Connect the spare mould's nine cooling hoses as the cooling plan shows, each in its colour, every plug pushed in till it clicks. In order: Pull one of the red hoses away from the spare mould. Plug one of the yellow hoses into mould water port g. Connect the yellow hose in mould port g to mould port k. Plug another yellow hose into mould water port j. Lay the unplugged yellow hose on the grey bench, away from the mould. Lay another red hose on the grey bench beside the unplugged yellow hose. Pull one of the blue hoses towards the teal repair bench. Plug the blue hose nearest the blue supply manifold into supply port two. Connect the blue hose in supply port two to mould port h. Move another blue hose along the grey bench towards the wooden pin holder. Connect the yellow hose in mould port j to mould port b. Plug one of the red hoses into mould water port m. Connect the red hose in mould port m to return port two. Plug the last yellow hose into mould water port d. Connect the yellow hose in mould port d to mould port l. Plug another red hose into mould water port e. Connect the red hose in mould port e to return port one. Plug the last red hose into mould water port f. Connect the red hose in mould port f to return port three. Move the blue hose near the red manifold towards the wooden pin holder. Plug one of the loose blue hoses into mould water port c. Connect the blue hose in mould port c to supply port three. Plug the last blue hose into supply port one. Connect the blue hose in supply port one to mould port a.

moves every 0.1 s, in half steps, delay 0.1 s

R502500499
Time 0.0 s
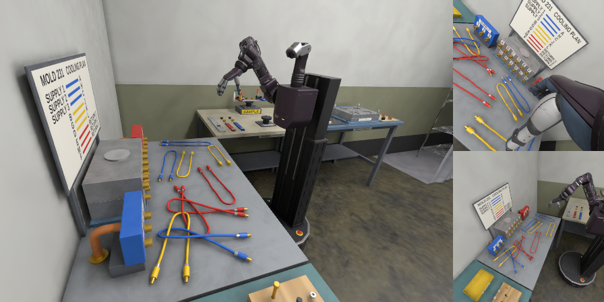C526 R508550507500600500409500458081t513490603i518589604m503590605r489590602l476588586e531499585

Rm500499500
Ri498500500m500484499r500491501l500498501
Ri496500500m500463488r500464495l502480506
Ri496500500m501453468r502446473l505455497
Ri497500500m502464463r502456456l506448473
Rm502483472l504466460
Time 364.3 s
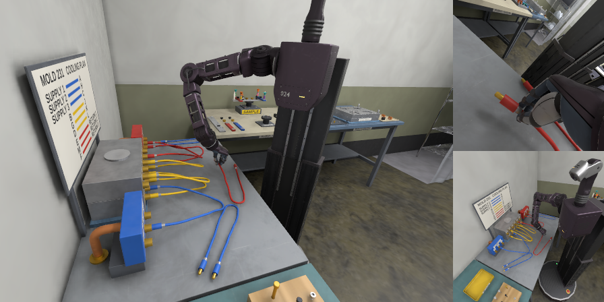C526 R499629484497600506591500542005t513526606i521544606m506543607r492536547l482535543e465532499

R464470560502488510500
R463466557504486509500
R462460555506486510500
R462456550509484511500t501519494
R460454545514480512500t501521493i496488496m498491495
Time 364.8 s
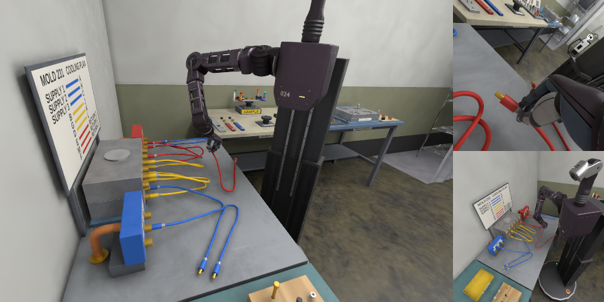C526 R489620500488599508584506553005t513526606i521544606m506543607r492536547l482535543e469521515

R455452538514476512500t501524492i495487495m498489494
R447452529513470510500t502526490i495486494m498488493
R432464513506458504500t502529489i495486494m498487493
R420478494497448497500t503531487i498484493m497487492
R416498474490444487500t504531487m498487492
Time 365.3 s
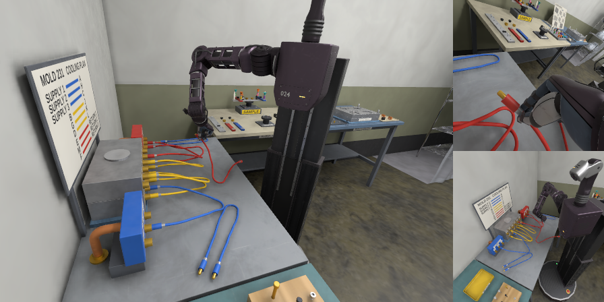C526 R473609508478597510564507576005t512525606i518543606m506542606r492536547l482535543e474515524

R418512458489444479500
R419518447490442476500
R423516441491440478500
R428512437493438483500
R432508435495438489500
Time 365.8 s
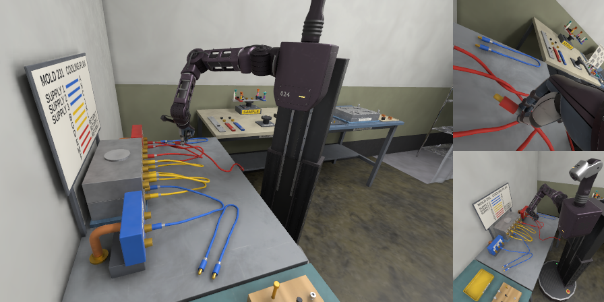C526 R452612495497600493518507598004t512525606i520541605m506542606r492536547l482535543e470518517

R437504433496436495500
R441502431496438500500e485510459
R445500441496448500500e486506462
R450502452498464501500e486504462
R464502470498480501500e491506473
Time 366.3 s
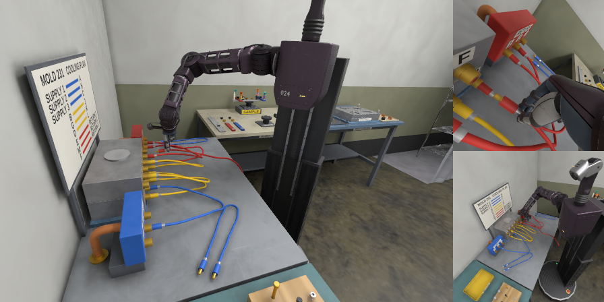C526 R436613479506599491467511594004t512525606i520541605m506542606r492536547l482535543e465521505

R475500482t502525491i496489495m498490494
R489500494t501519494i498492497m499493496
Rt502521493i498490496m498492495
R503498501501500502500t502524492i498488495m497491495
Rt503526491i496488495m498490494
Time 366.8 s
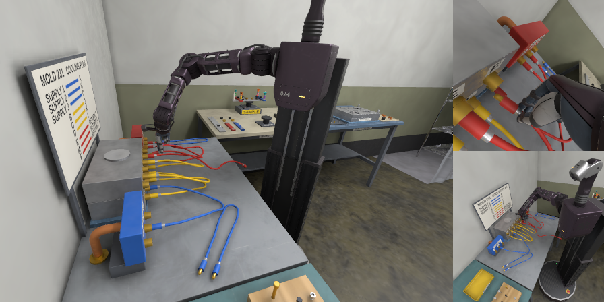C526 R431614476506599491462511592004t512525606i521541605m505542606r492536547l482535543e464522501

Rt504529489i495488494m499488493
R502500499t504531488i496486494m500488493
Rt504527490i495491496m500490494
Rt502521493i496493497m498492496r500500501l500499501
Rt502516495i497495498m500494497r500499502
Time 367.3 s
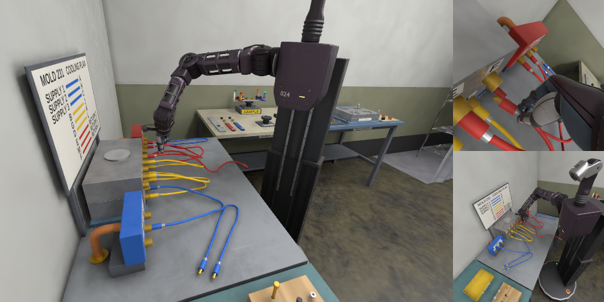C526 R431614476506599491462511592003t511525606i522539604m504542606r492536547l482535543e464522501

Rt503516496r500499503l501499502
R503496501499504503500r500499503l501499502
R503492503496510510500
R503488503492516518500l500499502
R503488503491518521500r500500501
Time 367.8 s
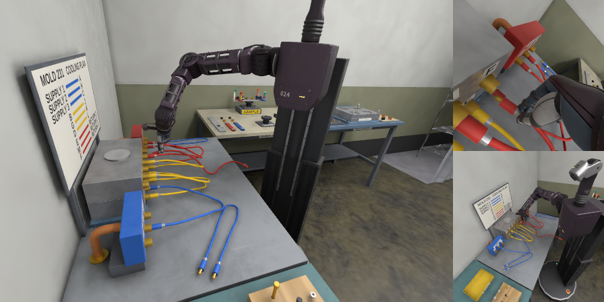C526 R431613476500599489466511593004t512524606i520540605m507541606r492535551l482534546e464522502

R503490503494516516500m498495498l500500501
R503494501497508508500
hold
hold
hold
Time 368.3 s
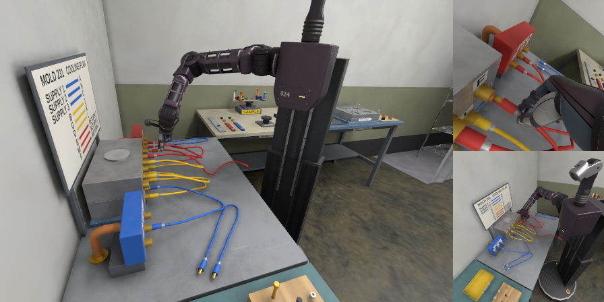C526 R431611477489598485473511596004t511524606i520539605m505541606r492535552l482533547e465521505

hold
R501496497
R501494493
R501494491
R500496494
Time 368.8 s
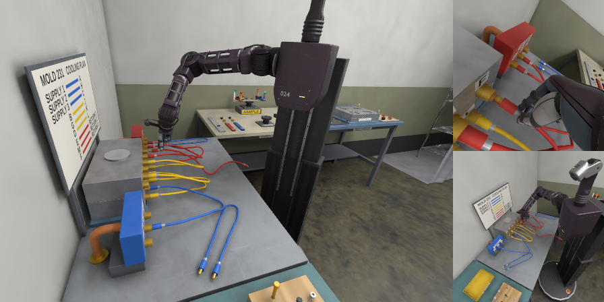C526 R430611476489598485473511596004t511524606i520539605m505541606r492535552l482533547e465521505

R498496494
R494498496
R492498497
R492498497
hold
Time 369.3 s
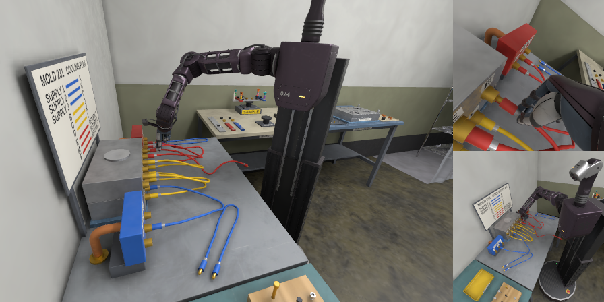C526 R429610475490598485473511596004t511524606i520539605m505541606r492535552l482533547e464521504

hold
R499500498
hold
R497500499501500502500
R491504499499492507500
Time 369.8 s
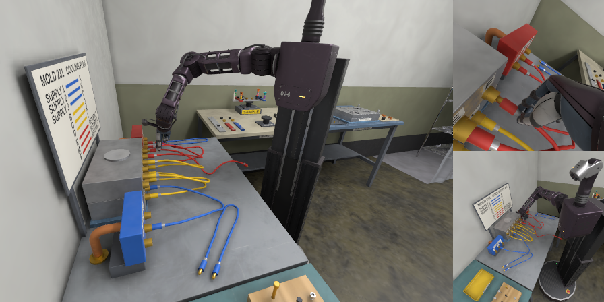C526 R429610475490598485473511596004t511524606i520539605m505541606r492535552l482533547e464521503

R487508501496484510500
R485506500495488509500
R485502495
hold
hold
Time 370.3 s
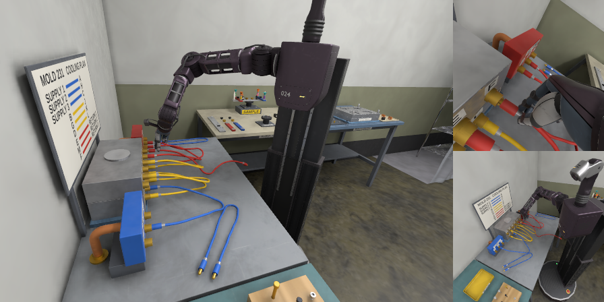C526 R426612476486597483465512593004t510524606i520539604m505541606r492535552l482533547e465521505

hold
hold
hold
R495500493
R498500496500500500500t503513497i500502501m500501499r500499501l500500501
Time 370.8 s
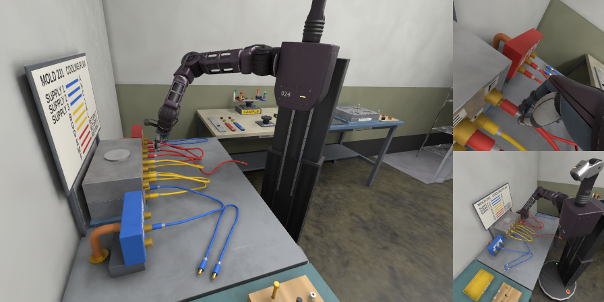C526 R427611476486597482465512593004t510524606i520539604m505541606r492535552l482533547e465521505

R501500497t503503498i502511502m501511500r500499502
R504500498t503497498i501518501m500517499r500499503
Rt503494499i500519500m500515500r500500502l500500501
R503498501t503493499i499515498r500500502l500500501
Rt501496500i499507499l500500501
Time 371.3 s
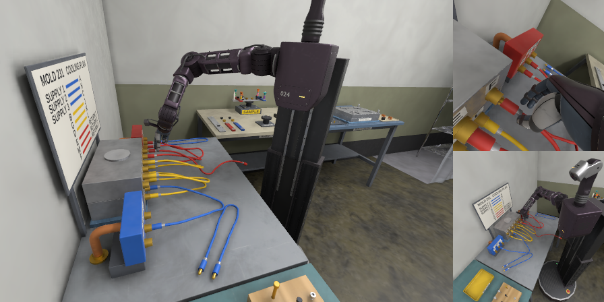C526 R427612476486597482465512593022t512522605i520555606m505557605r492534554l482533548e465521505

Rt500499500i500501500
Rl501500501
Rl501499501
R502500499
R502504495501498497500
R504508490502496495500
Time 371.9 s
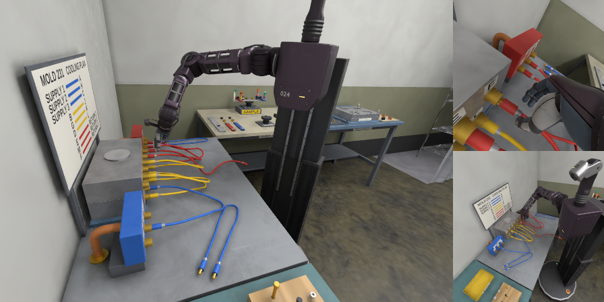C526 R427612476486597482465512593027t513520604i520559605m505558605r492534555l482533550e465521505

R505510485504496494500
R505508485505496496500
R503504492
hold
hold
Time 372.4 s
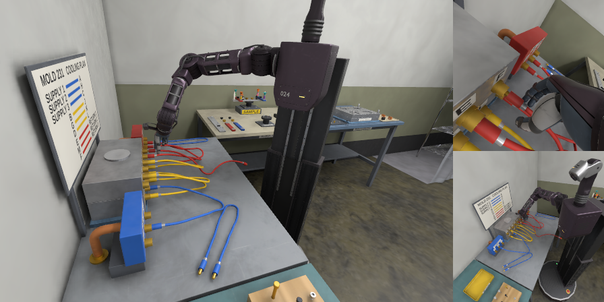C526 R427614473490598485463510592027t513520604i520559605m505558605r492534555l482532550e464523502

Rt500505500i500495500m500495500
hold
Rt500505500i500495500m500494500
Rt500504500i500495500m500494500
Rt500504500i500495500m500494500
Rt500504500i500494500m500494500
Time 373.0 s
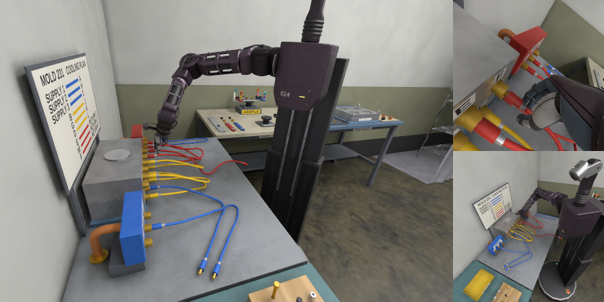C526 R428614473490598485463511592015t513525604i520553605m505552606r492534555l482532550e464523502

Rt500504500i500500499m500494500
Rt500504500i500501500m500494500
Rt499500500m500493500
Ri500501500m500495499
Rt501510497i499495499m499494497r500500499
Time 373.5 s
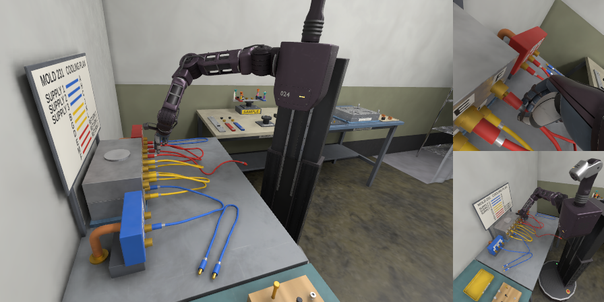C526 R428614474490598485463510592009t513527605i520552606m506546607r492534555l482532550e464523502

Rt502518494i499492497m499492494r500500498l500500498
Rt503525491i498489496m499488493
Rt502517494i499494498m499491495r500500497l501500498
Rt502519493i499493498m498489495l501501498
Rt502521492i499492497m497488494r500500498
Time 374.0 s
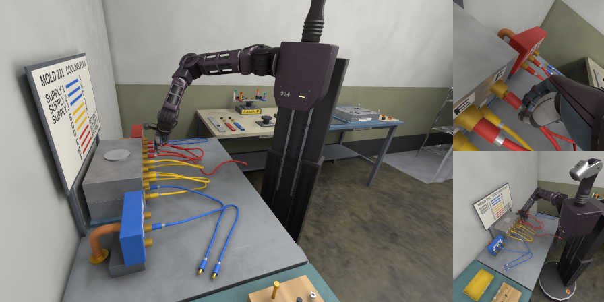C526 R428614474490598485463510592006t513529605i520548605m507546606r492534553l482533548e464523502

Rt503522491m499487493r500500498l500500498
Rt503523490i498491496r500500498l500500498
Rt504525489m501486492r500500498
R501498497499498498500i498491496r500500498l500500498
R495496498501494493500r500501498l500501498
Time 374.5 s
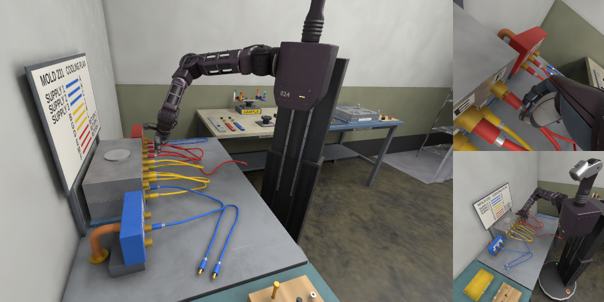C526 R428614474490598485463511592005t511530604i519548605m503546606r492533550l482533545e464523502

R486494497504490490500
R480494493
R475496491r499501499l500501499
R471498488
R468500485
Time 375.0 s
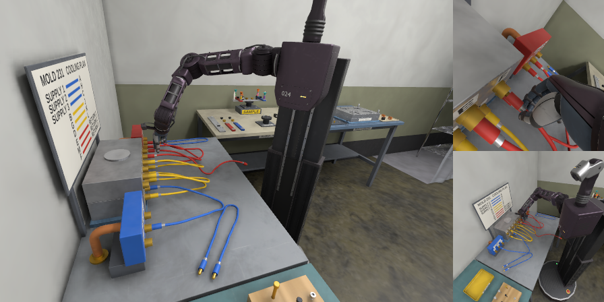C526 R427613474497599487459511590005t512529604i519548604m505546606r492535548l482534543e464523501

R475500487r500501499
R477498486499500503500
hold
hold
R485498491498500501500t505522491i500493497m499488493r500500501l500500501
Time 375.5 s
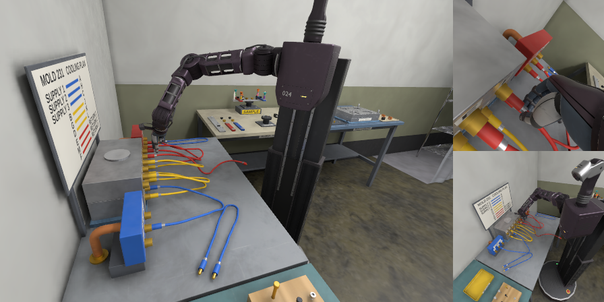C526 R425613473497599487459511591005t510529604i518547604m505546606r491536547l482535542e463523499

R493500494t504510496i501500499m500498497r500500503l501499503
R501500497500500500500t503496500i502508501m501509499r500498507l501498506
R506500500t503490500i502511501m502513499r500499505l500499504
R505498502t503488501i502511502m502513500
R506494504m501507500r500500502l500500501
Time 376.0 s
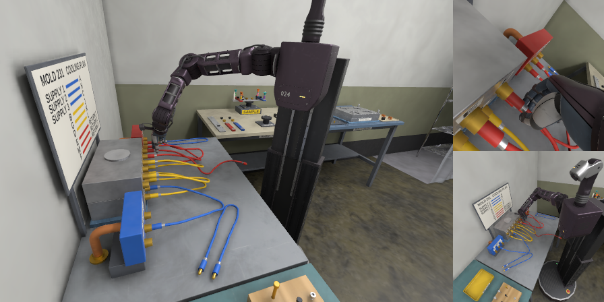C526 R425613473498599487459511590014t511527604i520554605m505553605r492534553l482533547e463523500

R506484504t501497500i500501500m500502500r500499502l500500501
R509474505497502499500m500499500r500500502
R525468513491518493500t500501500r500500501l500500501
R547468524484536487500r500500501l500500501
R572482533480554482500
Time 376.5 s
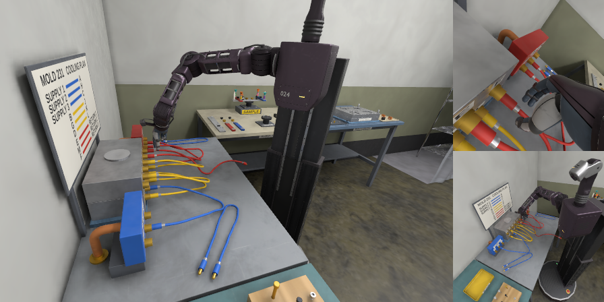C526 R428609475499599484464514592027t513519604i520559605m506559605r492534555l482533548e465520505

R590494538477566481500
R599500541480574482500l501500501
R602500542482576484500
R606500542485576485500
R606500540486576486500
